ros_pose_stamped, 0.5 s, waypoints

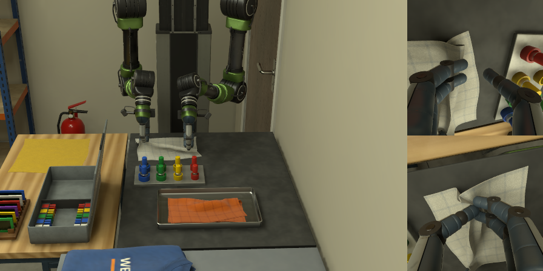R 404 -167 865, -1 0 -100, -100 7 1, 0, tips 0 -3 140, 12 6 144, -12 3 145. L 465 6 874, 23 -1 -97, 97 -4 23, 22, tips 0 20 145, 12 -19 147, -12 -19 147. Base. Camera 2284 -63 1868, -88 6 -46, 6 100 2
right_pose: {position: {x: 0.4039, y: -0.1667, z: 0.8646}, orientation: {x: 0.683, y: -0.730, z: -0.005, w: 0.005}}
right_gripper: {position: 0.0000}
right_thumb: {thumb_x: 0.0000, thumb_y: -0.0028, thumb_z: 0.1402}
right_index: {index_x: 0.0115, index_y: 0.0057, index_z: 0.1441}
right_middle: {middle_x: -0.0115, middle_y: 0.0034, middle_z: 0.1451}
left_pose: {position: {x: 0.4648, y: 0.0060, z: 0.8738}, orientation: {x: 0.715, y: 0.689, z: 0.081, w: 0.085}}
left_gripper: {position: 0.0216}
left_thumb: {thumb_x: 0.0000, thumb_y: 0.0199, thumb_z: 0.1451}
left_index: {index_x: 0.0115, index_y: -0.0186, index_z: 0.1465}
left_middle: {middle_x: -0.0115, middle_y: -0.0190, middle_z: 0.1465}
base: {forward: 0.0000, left: 0.0000, turn_left: 0.000}

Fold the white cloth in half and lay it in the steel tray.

right_pose: {position: {x: 0.4038, y: -0.1667, z: 0.8647}, orientation: {x: 0.683, y: -0.730, z: -0.003, w: 0.002}}
right_thumb: {thumb_x: 0.0000, thumb_y: 0.0137, thumb_z: 0.1308}
right_index: {index_x: 0.0115, index_y: -0.0105, index_z: 0.1352}
right_middle: {middle_x: -0.0115, middle_y: -0.0153, middle_z: 0.1348}
left_pose: {position: {x: 0.4768, y: 0.0049, z: 0.8444}, orientation: {x: 0.712, y: 0.687, z: 0.101, w: 0.105}}
left_gripper: {position: 0.0043}
left_thumb: {thumb_x: 0.0000, thumb_y: 0.0077, thumb_z: 0.1411}
left_index: {index_x: 0.0115, index_y: -0.0080, index_z: 0.1436}
left_middle: {middle_x: -0.0115, middle_y: -0.0083, middle_z: 0.1436}
base: {forward: -0.0002, left: -0.0001, turn_left: 0.000}
